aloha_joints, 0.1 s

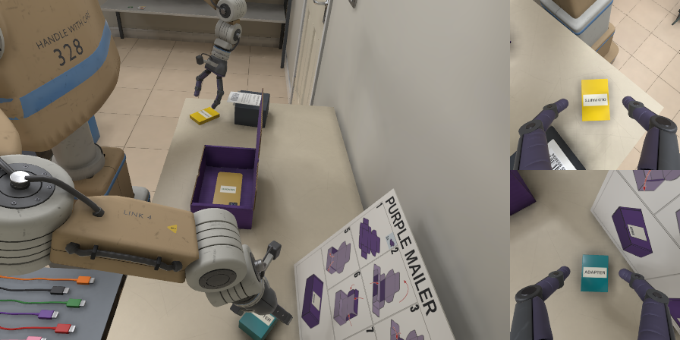R joints 73 46 -93 62 -50 13 142, 500 -356 79, 24 35 -91, 82 -57 0, 75, tips 0 -46 146, 0 45 147. L joints 81 57 -112 85 -68 21 72, 283 381 75, -30 -30 -91, -71 71 0, 83, tips 0 50 146, 0 -49 147. Torso joints 586. Base. Camera 460 -692 702, 1 75 -66, 100 4 6
[1.413, 1.001, -1.947, 1.491, -1.179, 0.368, 1.255, 0.66, 0.000, 0.050, 0.146, 0.000, -0.049, 0.147, 1.266, 0.810, -1.627, 1.077, -0.880, 0.221, 2.471, 0.59, 0.000, -0.046, 0.146, 0.000, 0.045, 0.147, 0.586, 0.000, 0.000, 0.000]

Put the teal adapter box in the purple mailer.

[1.413, 1.001, -1.947, 1.491, -1.179, 0.367, 1.255, 0.66, 0.000, 0.050, 0.146, 0.000, -0.050, 0.147, 1.254, 0.797, -1.633, 1.045, -0.866, 0.233, 2.457, 0.59, 0.000, -0.047, 0.146, 0.000, 0.045, 0.147, 0.586, 0.000, 0.000, 0.000]
